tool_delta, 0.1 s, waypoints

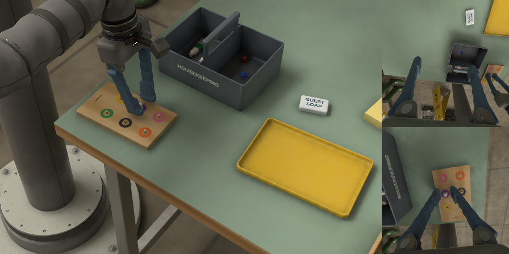R -89 784 773, 15 98 -9, -53 0 -85, 26. L 171 613 948, 0 100 0, -59 0 -81, 124. Camera 820, 0 74 67, 100 -1 0

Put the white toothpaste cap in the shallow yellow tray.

R499500506500499501500
